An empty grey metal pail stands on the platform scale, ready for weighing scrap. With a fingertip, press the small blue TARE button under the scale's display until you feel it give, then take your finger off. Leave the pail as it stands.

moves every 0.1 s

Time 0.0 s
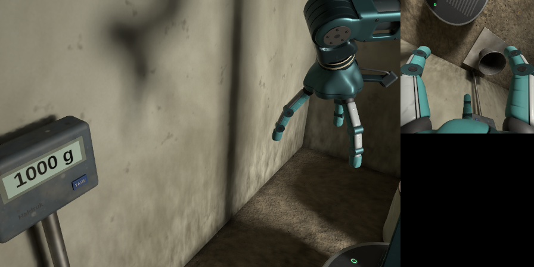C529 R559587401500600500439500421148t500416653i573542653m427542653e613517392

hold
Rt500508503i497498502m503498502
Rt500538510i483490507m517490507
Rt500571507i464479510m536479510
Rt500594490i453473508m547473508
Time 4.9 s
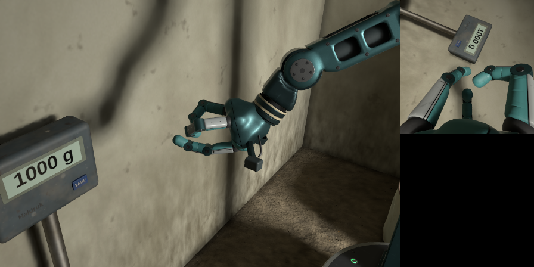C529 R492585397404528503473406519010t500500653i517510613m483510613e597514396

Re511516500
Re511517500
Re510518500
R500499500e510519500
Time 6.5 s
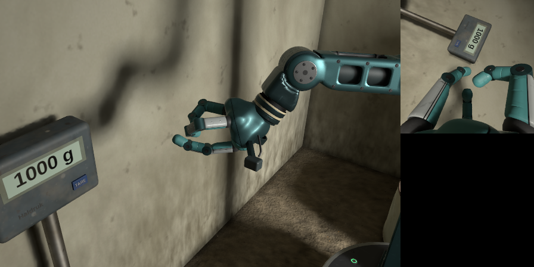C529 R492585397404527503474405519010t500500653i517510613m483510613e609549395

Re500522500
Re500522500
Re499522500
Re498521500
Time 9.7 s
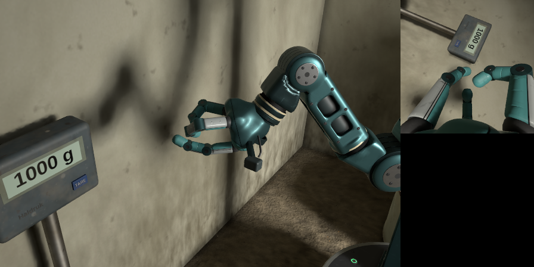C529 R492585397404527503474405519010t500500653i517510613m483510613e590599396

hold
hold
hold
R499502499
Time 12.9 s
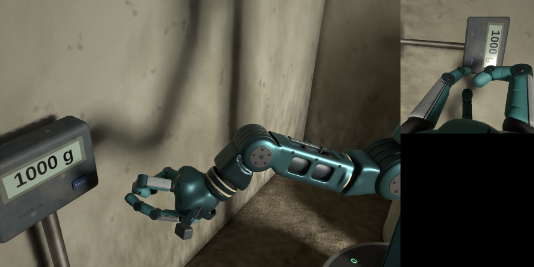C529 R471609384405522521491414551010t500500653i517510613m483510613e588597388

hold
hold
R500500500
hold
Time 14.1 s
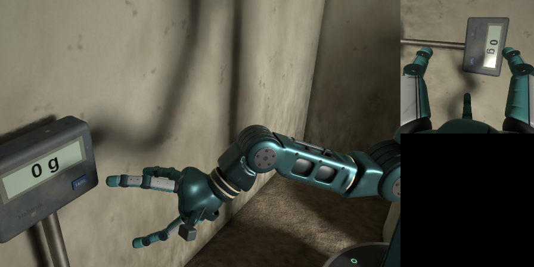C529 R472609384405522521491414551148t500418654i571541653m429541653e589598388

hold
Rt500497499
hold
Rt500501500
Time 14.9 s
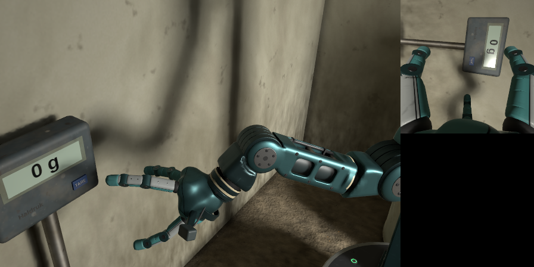C529 R472609384405522521491414551148t500416652i573542652m427542652e589598388

hold
hold
hold
hold
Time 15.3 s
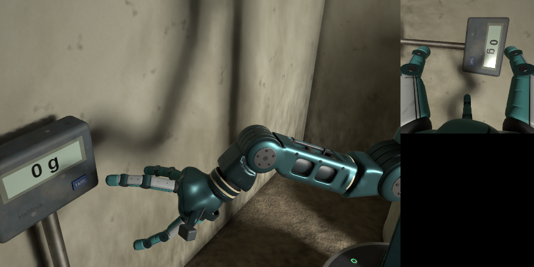C529 R472609384405522521491414551148t500416652i573542652m427542652e589598388

done
